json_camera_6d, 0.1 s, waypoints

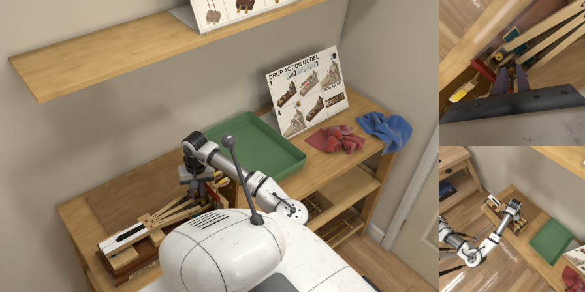R -76 158 1435, -1 73 68, -98 13 -15, 18. Base. Camera 2093, 1 -73 -68
{"arm": {"position": [-0.076, 0.158, 1.435], "rotation": [0.202, 0.671, -0.714, -0.979, 0.132, -0.153], "gripper": 0.018}, "base": [0.000, 0.000, 0.000]}

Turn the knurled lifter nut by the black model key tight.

{"arm": {"position": [-0.076, 0.159, 1.436], "rotation": [0.472, 0.606, -0.641, -0.882, 0.317, -0.349], "gripper": 0.018}, "base": [0.000, 0.000, 0.000]}
